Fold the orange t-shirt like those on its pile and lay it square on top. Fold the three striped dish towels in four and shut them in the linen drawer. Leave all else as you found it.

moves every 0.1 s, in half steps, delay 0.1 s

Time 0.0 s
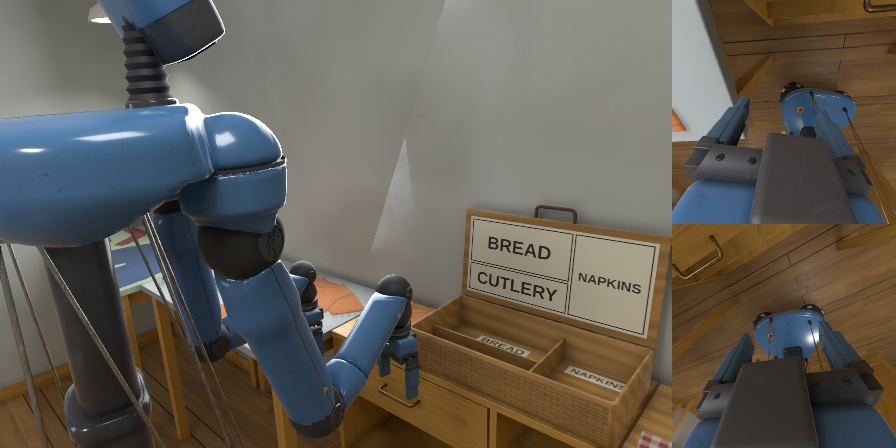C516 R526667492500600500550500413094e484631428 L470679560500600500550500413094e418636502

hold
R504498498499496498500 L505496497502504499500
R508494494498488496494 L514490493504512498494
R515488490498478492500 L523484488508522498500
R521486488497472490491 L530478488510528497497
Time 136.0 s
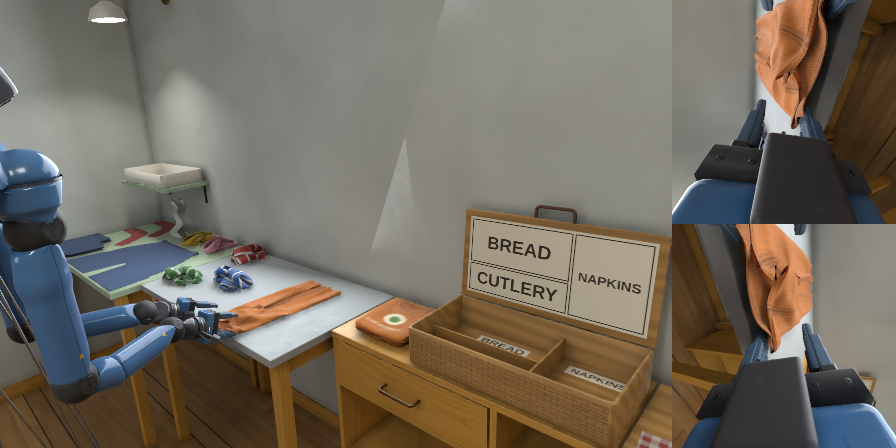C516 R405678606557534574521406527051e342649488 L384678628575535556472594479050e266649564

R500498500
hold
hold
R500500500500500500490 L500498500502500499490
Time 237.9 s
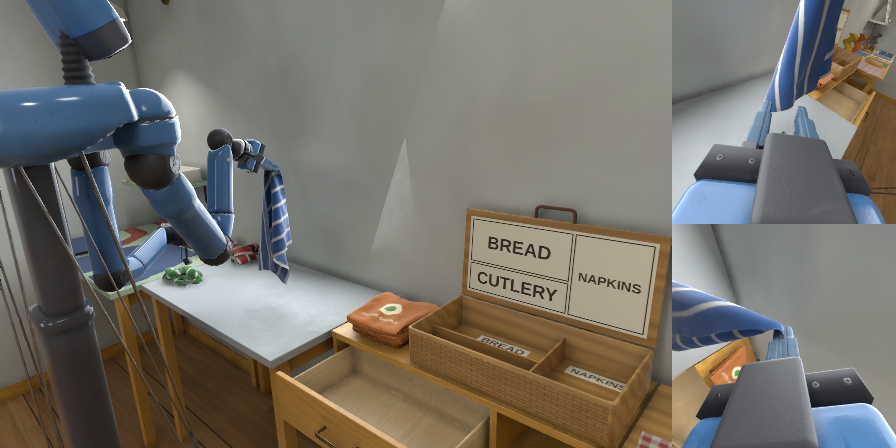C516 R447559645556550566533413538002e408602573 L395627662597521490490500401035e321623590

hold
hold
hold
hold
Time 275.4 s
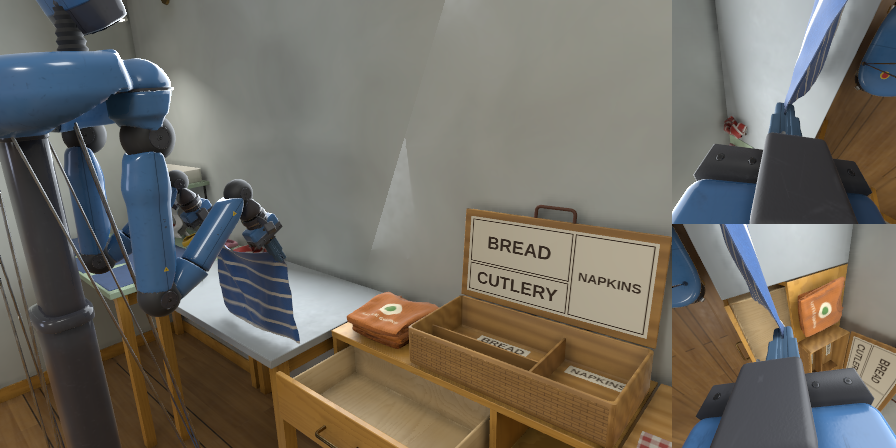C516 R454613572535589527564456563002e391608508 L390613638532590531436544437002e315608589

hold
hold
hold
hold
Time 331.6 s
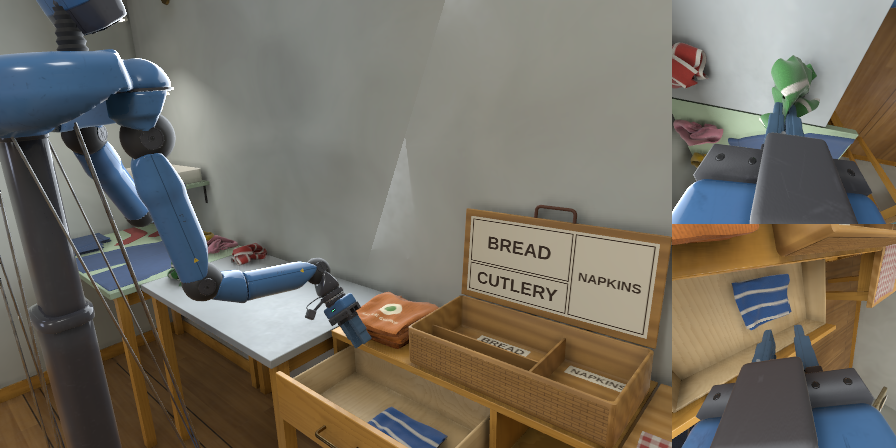C516 R508667542549579463555439443030e412607524 L333642732502600506428506431006e326589649

hold
hold
hold
hold
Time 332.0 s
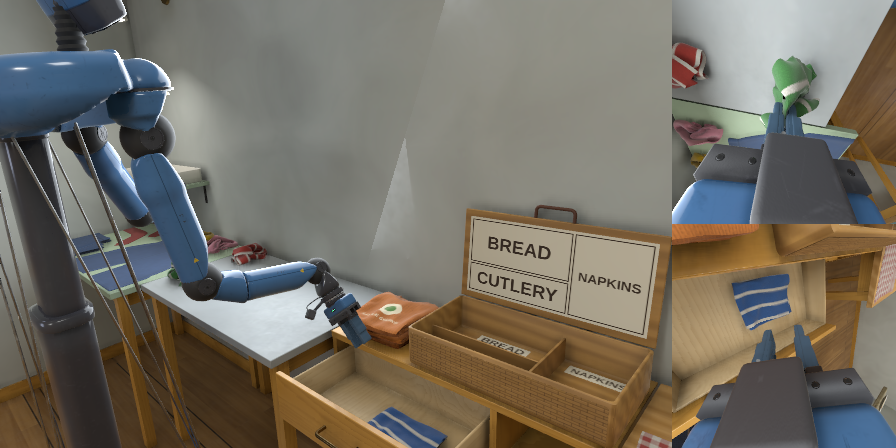C516 R508667542549579463555439443030e412607524 L333642732502600506428506431006e326589649

hold
hold
hold
hold
hold
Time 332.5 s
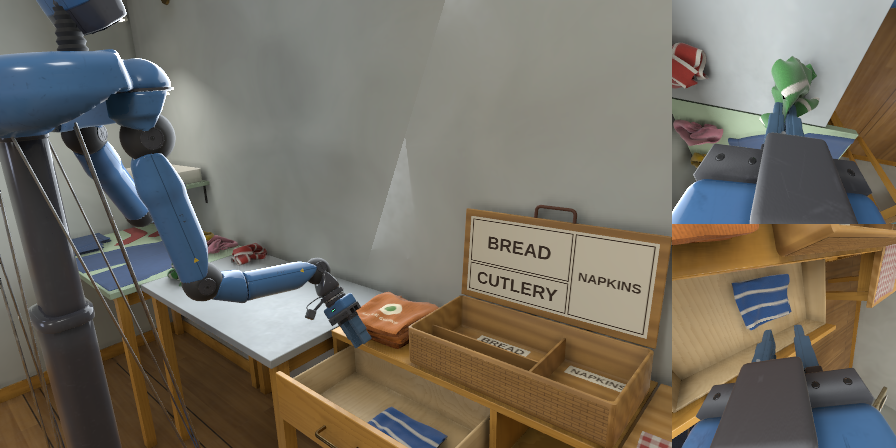C516 R508667542549579463555439443030e412607524 L333642732502600506428506431006e326589649

hold
hold
hold
hold
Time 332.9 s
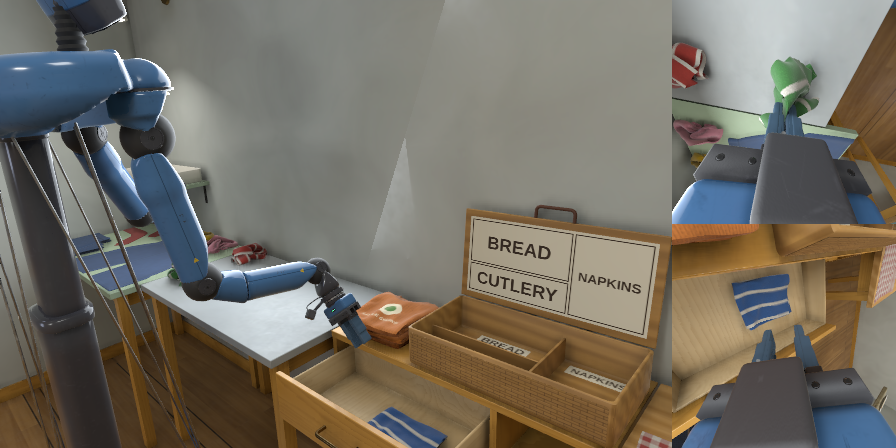C516 R508667542549579463555439443030e412607524 L333642732502600506428506431006e326589649

hold
hold
hold
hold
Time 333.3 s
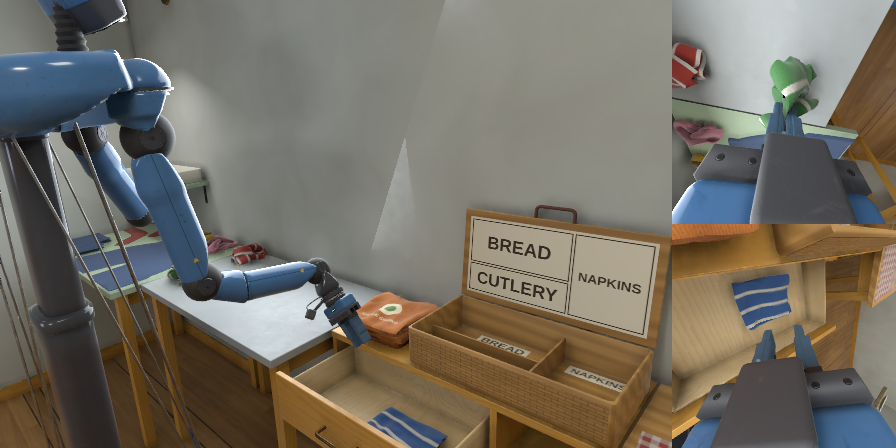C516 R508667542549579463555439443030e412607524 L333642732502600506428506431006e326589649

hold
hold
hold
hold
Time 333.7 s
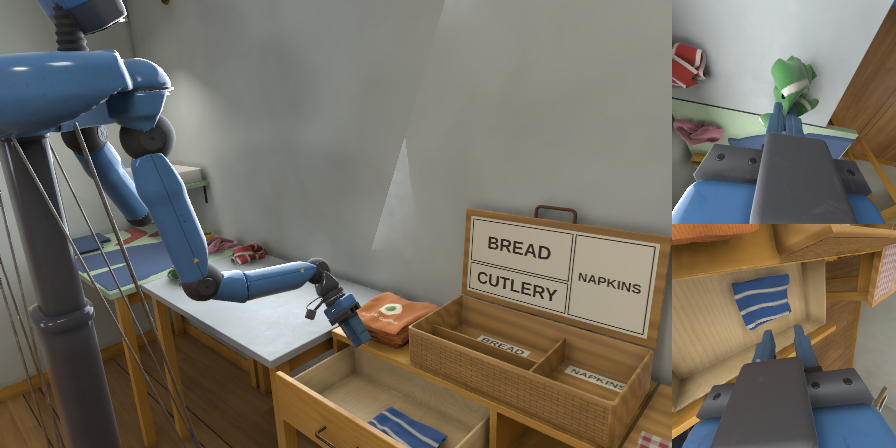C516 R508667542549579463555439443030e412607524 L333642732502600506428506431006e326589649

hold
hold
hold
hold
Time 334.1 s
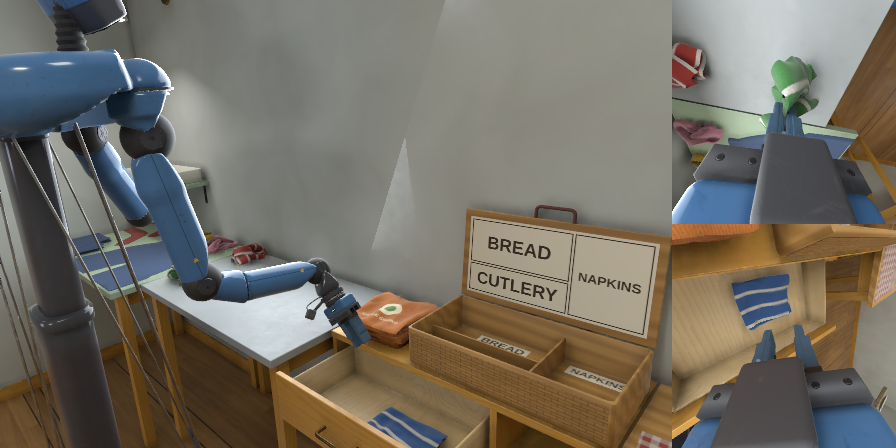C516 R508667542549579463555439443030e412607524 L333642732502600506428506431006e326589649

hold
R491490509505496502500 L502484499504500498500
R481478521512492505500 L505468497507500496500
R472468529520488508500 L511452495511500495500
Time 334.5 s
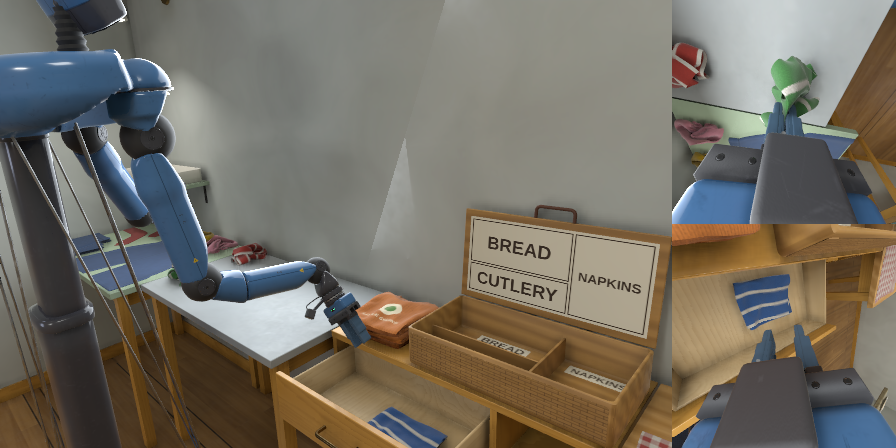C516 R507665544549580466557441443030e410607523 L334639732503600508428508431006e326591647

R466462535525484510500 L516444492513500494500
R463460538526484512500 L521440488513500491500
R461462539526484512500 L522440487513500491500
R462464541526482512500 L525444488513500491500
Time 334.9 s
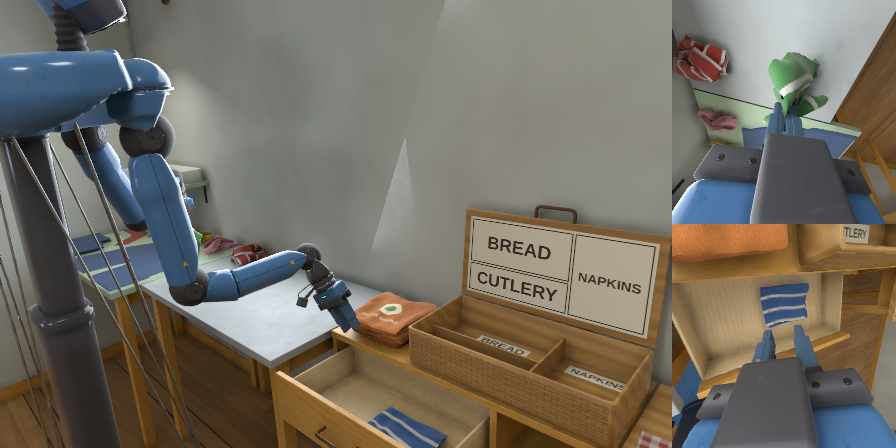C516 R500658551546588484566455441030e405608520 L337628730508598517429517432006e326593644

R463464543526482512500 L529446486512500492500
R463466543527484513500 L530446485513500494500
R462468541527484513500 L531446482514500493500
R461470542528484511500 L533448481513500491500
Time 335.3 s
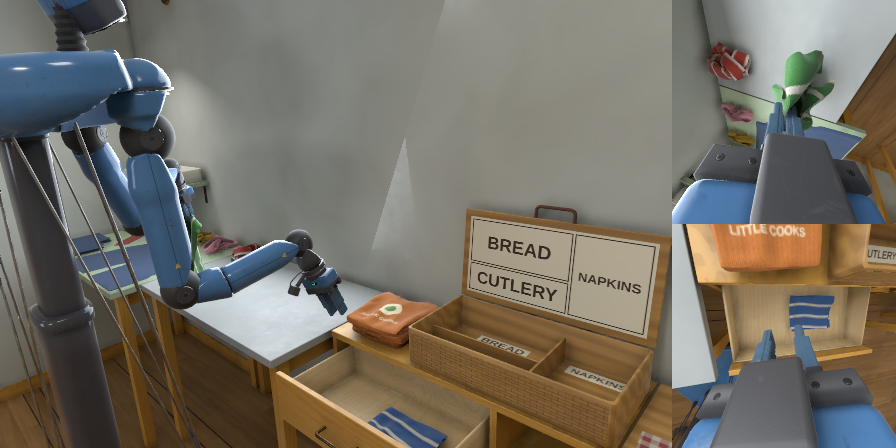C516 R491649561537592511579475443030e400608517 L344614727514595529431530435006e328596639

R461470544528484511500 L535448480513502491500
R461470544526484512500 L536450478513502491500
R461472544526484512500 L536452478513500491500
R460476545528482511500 L539452479512500492500
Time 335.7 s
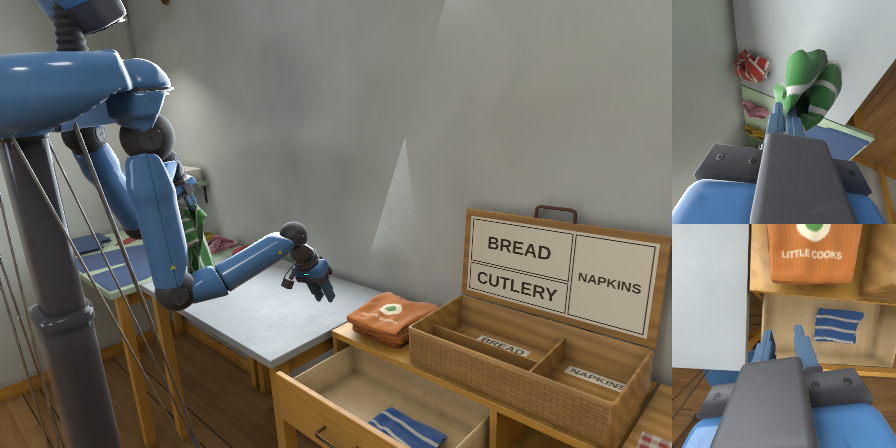C516 R482642571526591533587493450030e397609516 L352603722520590539433541439006e330598635

R459478547527482509500 L542454477512500492500
R456474551526482503500 L548452471508502489500
R452474555527482496500 L553450467505502488500
R450476556527482496500 L558450464505502487500
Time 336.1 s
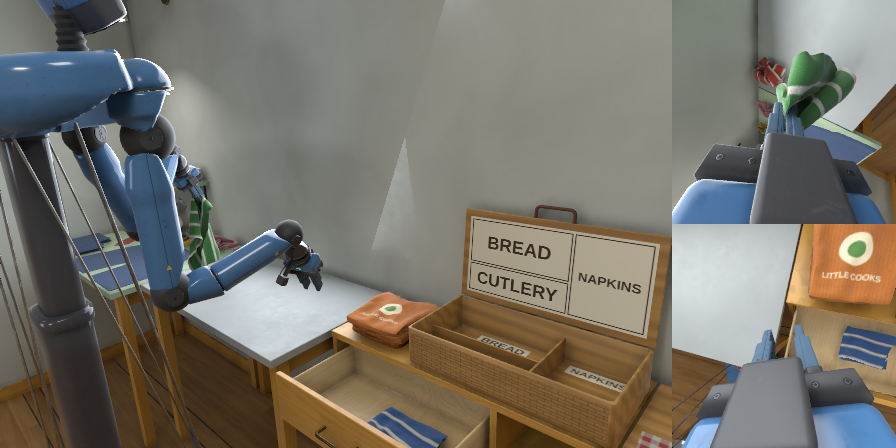C516 R474638580517584551592505461030e395609515 L361594717525586545435550442006e332598634

R452476555526482494500 L564452462505502487500
R452478553526482494500 L564454459505504488500
R456480551524484495500 L566456458504504489500
R458482550524484495500 L568460457504502489500
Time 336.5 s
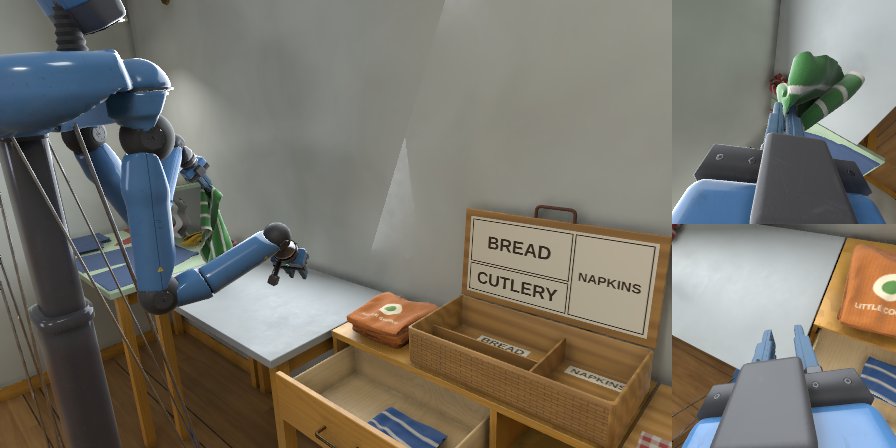C516 R461632594511570571597507477030e389608510 L376582707535580548440559446006e339597633

R458482550522484496500 L568462457504502489500
R459484547522484496500 L569464455504502489500
R461486546522486496500 L569466455504502489500
R461488546521486496500 L569470455504502489500
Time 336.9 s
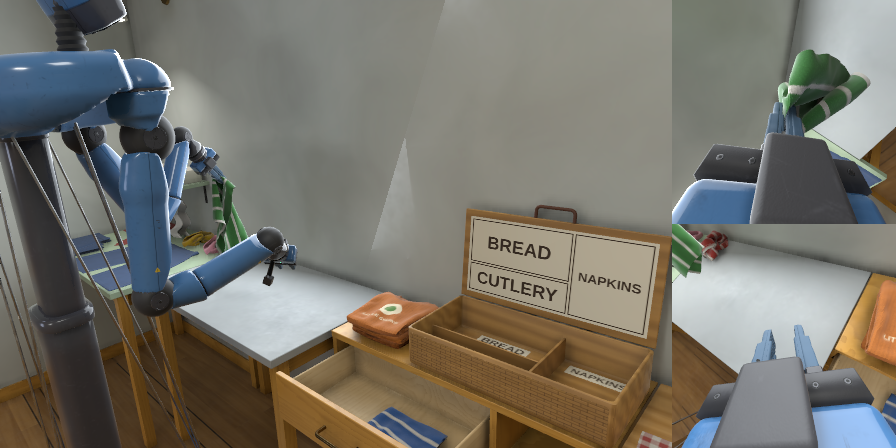C516 R452628605505556583599506490030e387608508 L392573698541576550444565448006e346596631

R461488546520486495500 L569470455504504489500
R461488544520486495500 L571470454502504490500
R463490543519486497500 L571472454502502490500
R463492543519488497500 L570476452504502491500
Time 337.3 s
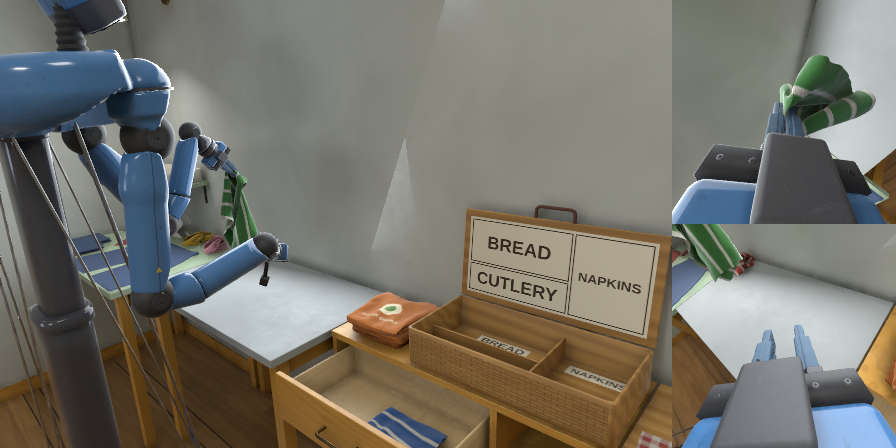C516 R443626615497543590600504501030e388608507 L407567687548571551448570451006e355595628

R465492542518488496500 L569476455504502491500
R473494531513490496500 L556480463
R481496521510494497500 L537488475502500495500
R490498512506496499500 L516496488
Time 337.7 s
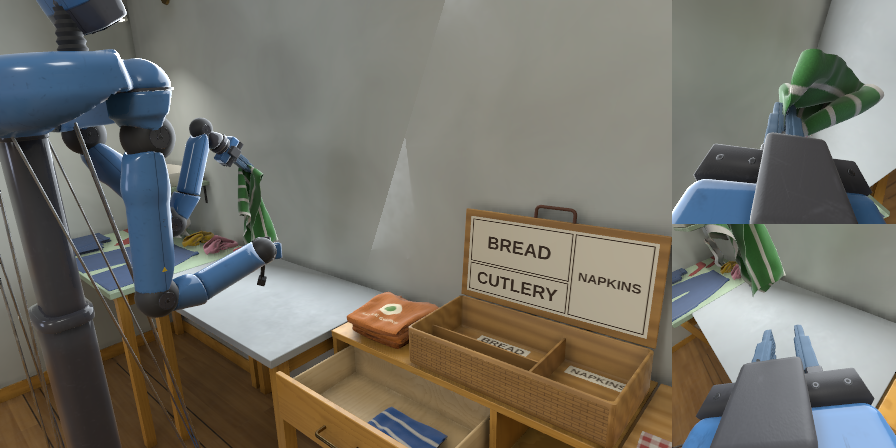C516 R436624624491533594600500509030e390608507 L421562679552568552451574453006e362593624

R497500504
L498498501500502500500
hold
hold
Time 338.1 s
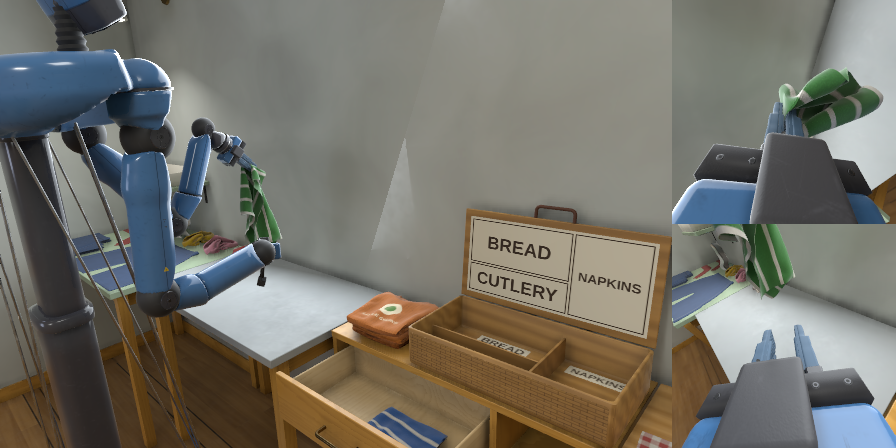C516 R436624625490531595599500511030e390608508 L422562678553567552452575454006e362593624

hold
hold
L499500498
hold
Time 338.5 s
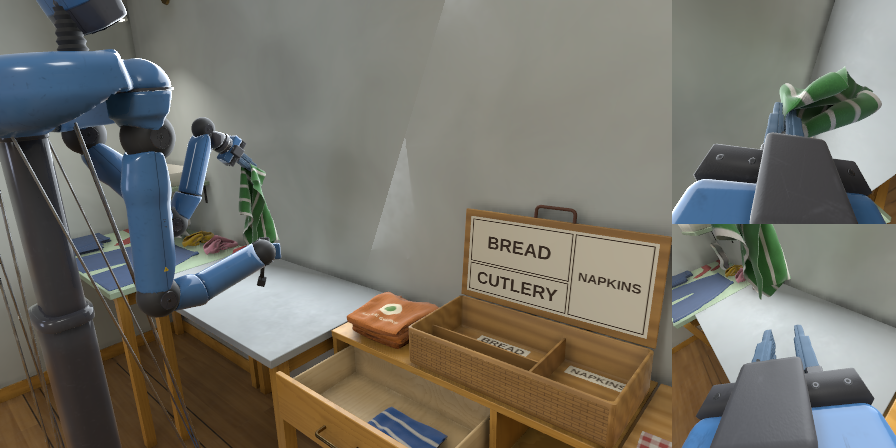C516 R436624624490531595599500511030e390608508 L422562678553567552452574454006e362593624

hold
hold
hold
hold
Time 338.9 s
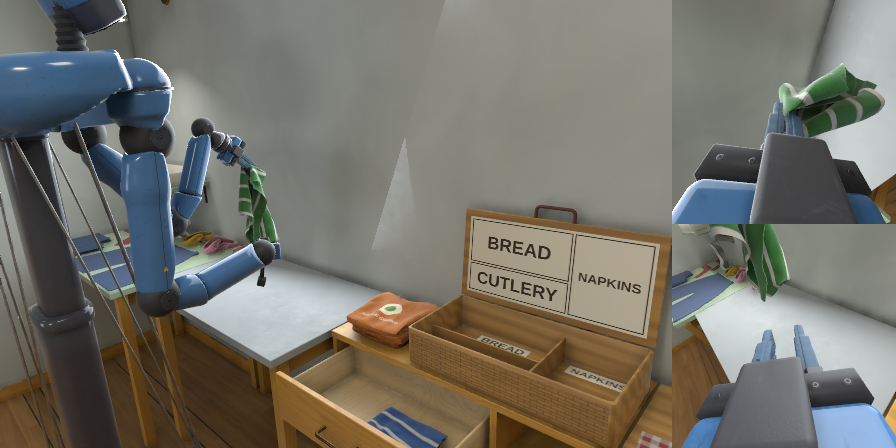C516 R436624625490531595599500511030e390608508 L422562678553567552452574454006e362593624

hold
hold
hold
hold
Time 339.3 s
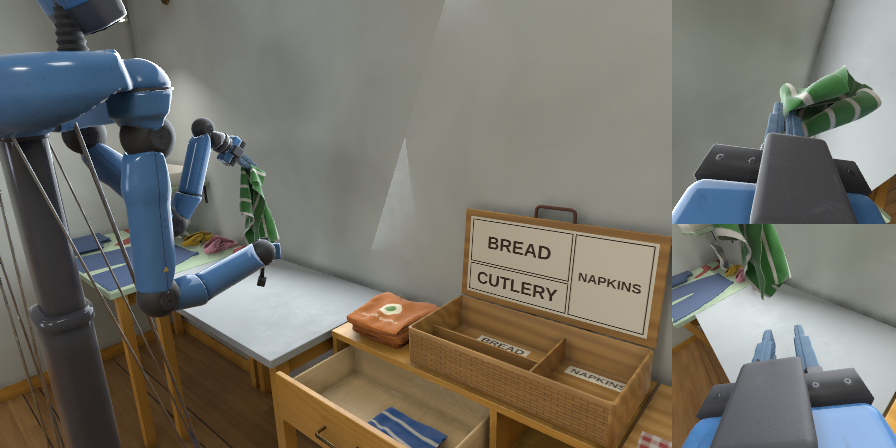C516 R436624625490531595599500511030e390608508 L422562677553567552452574454006e362593624

hold
hold
hold
hold
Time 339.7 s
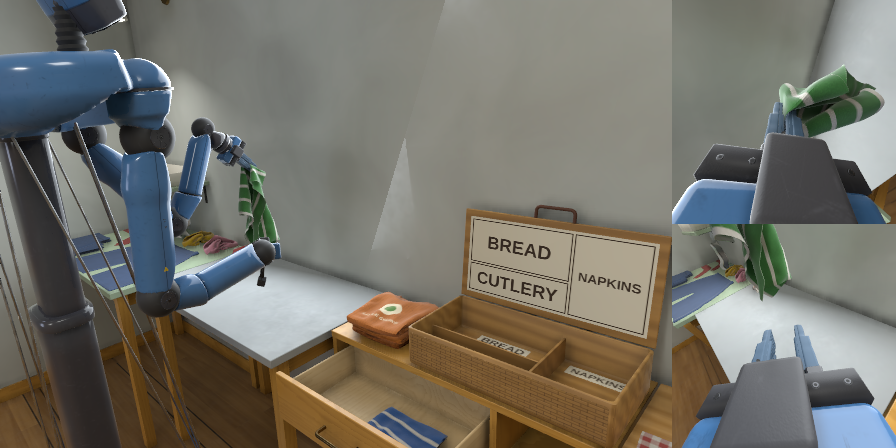C516 R436624625490531595599500511030e390608508 L422562678553567552452574454006e362593624

hold
hold
hold
hold
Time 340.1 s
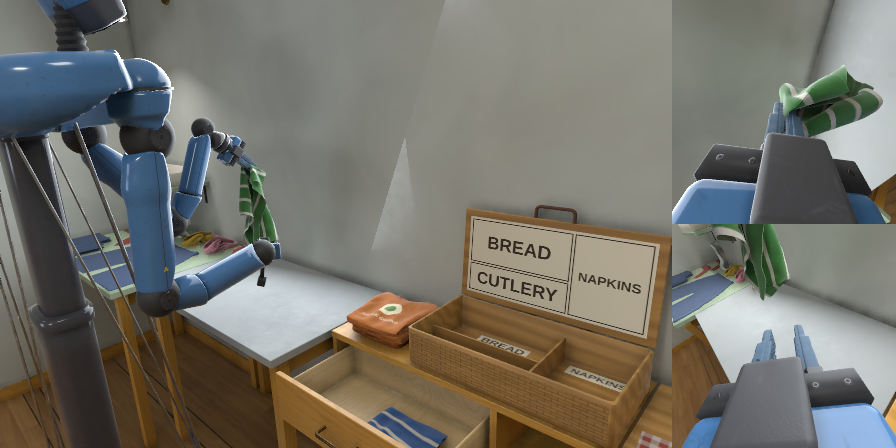C516 R436624625490531595599500511030e390608508 L422562678553567552452574454006e362593624

hold
hold
hold
hold
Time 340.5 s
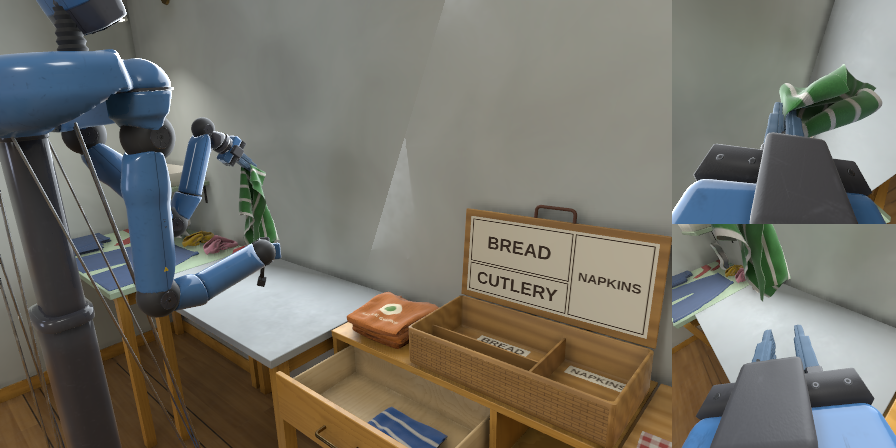C516 R436624625490531595599500511030e390608508 L422562678553567552452574454006e362593624

hold
hold
hold
hold
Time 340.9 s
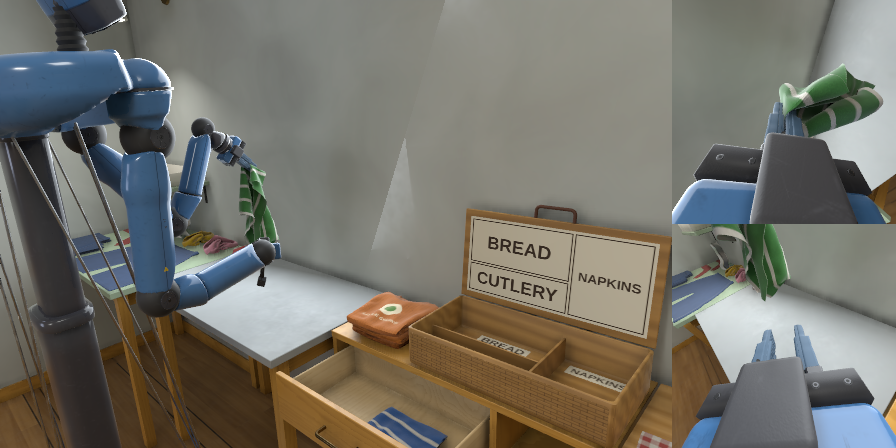C516 R436624625490531595599500511030e390608508 L422562678553567552452574454006e362593624

hold
hold
hold
hold
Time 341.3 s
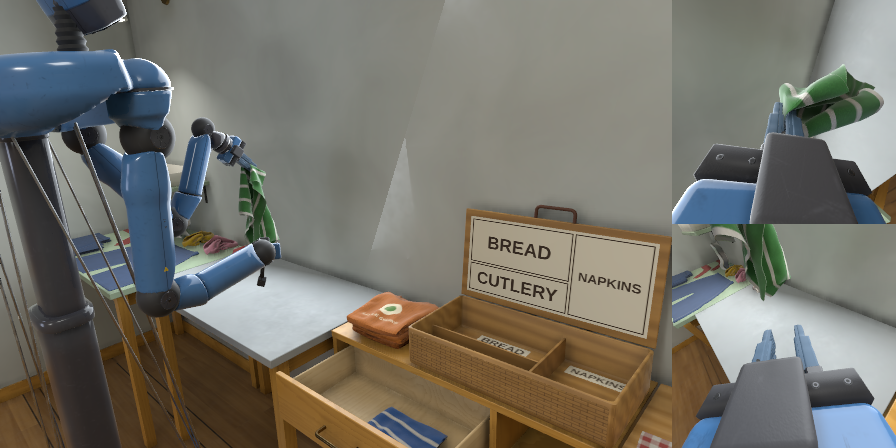C516 R436624625490531595599500511030e390608508 L422562678553567552452574454006e362593624

hold
hold
hold
hold
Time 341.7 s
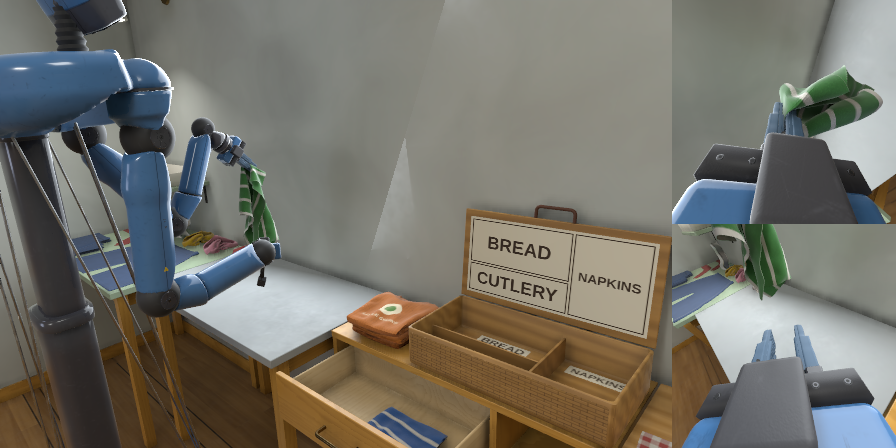C516 R436624625490531595599500511030e390608508 L422562678553567552452574454006e362593624

hold
R492504511503498501500
R485510523507496501500
R478514538511494504500
R476516546515492504500
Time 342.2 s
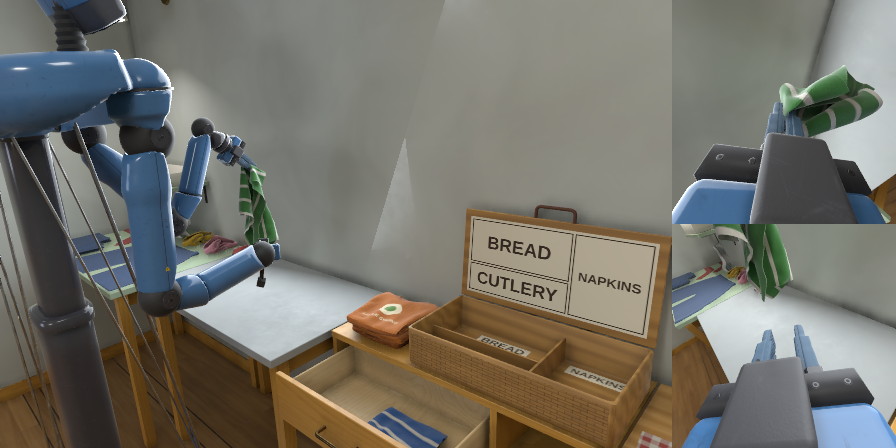C516 R434625627488528595599500512030e391608508 L422562677553567552452574454006e362593624

R475518548514492502500
R476516550514494502500
R476514550515492504500
R476514550515492504500
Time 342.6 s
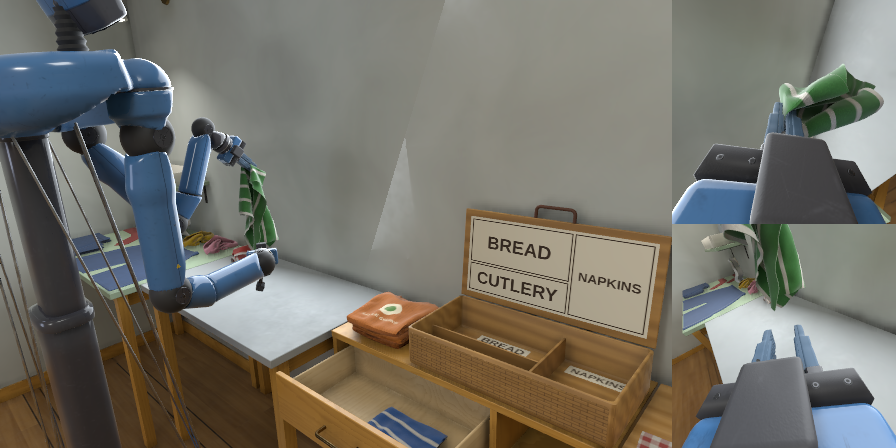C516 R428629638482517597598501518030e396609514 L422562678553567552452574454006e362593624

R477512552515492504500
R478508554515492504500
R479506553514492502500
R479506553514492502500
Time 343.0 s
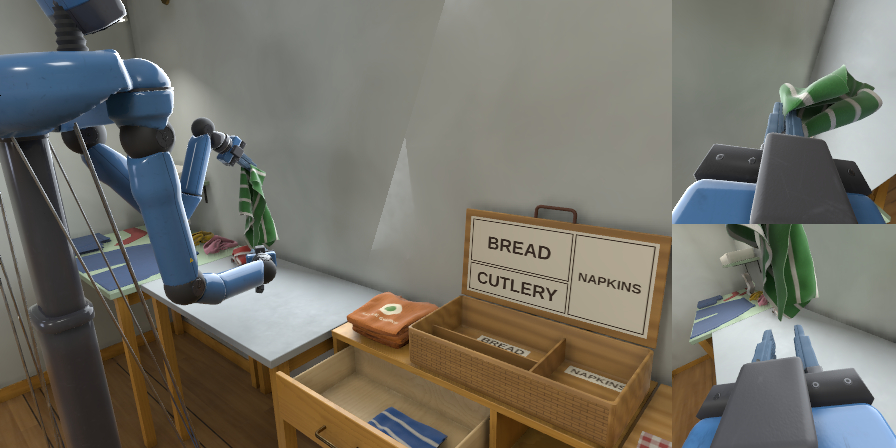C516 R423632650476505597597501524030e402608525 L422562677553567552452574454006e362593624

R479504553510496502500
R480502555504498500500
R481500556
R484498553
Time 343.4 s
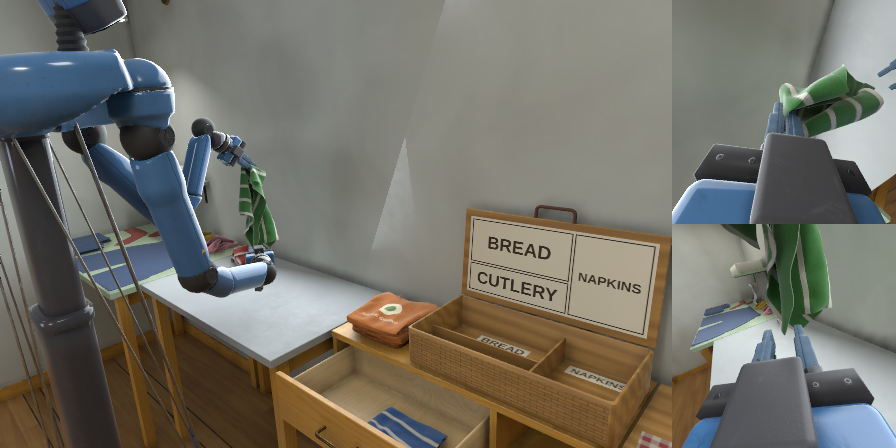C516 R418633664472496596596500528030e407605540 L422562678553567552452574454006e362593624

R489500541
R492500529
R495500513
R499500503
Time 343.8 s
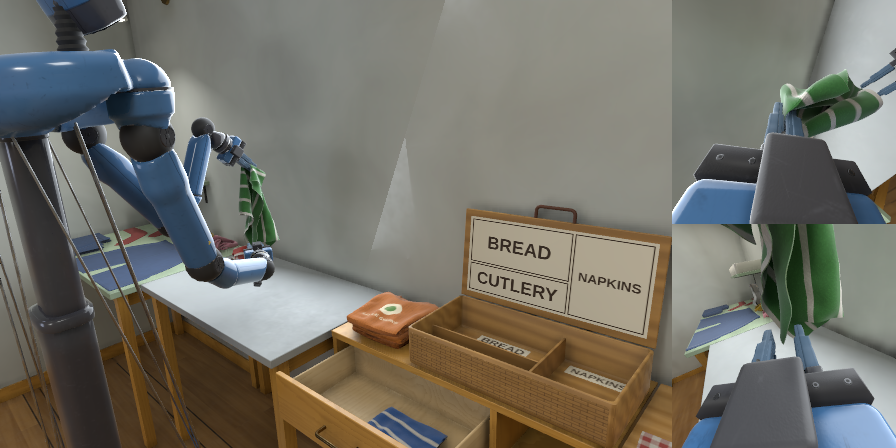C516 R416633672472497596596500528030e408602547 L422562678553567552452574454006e362593624

hold
hold
hold
hold
